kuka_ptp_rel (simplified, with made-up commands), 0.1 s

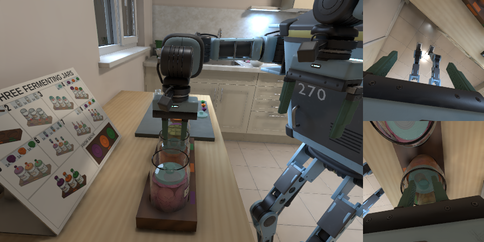R joints 111 21 -90 82 88 -88 -6, 554 -87 123, 1 1 -100, 92 -40 0, 36. L joints 132 35 -90 129 -71 89 -86, 336 107 244, 0 0 -100, 0 -100 0, 110. Torso joints 437. Base. Camera 725 355 396, -36 -84 -41, -93 37 5

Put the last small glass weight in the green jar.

R: PTP_REL {A1 0.81, A2 0.19, A3 0.65, A4 0.22, A5 0.62, A6 -1.04, A7 0.02}
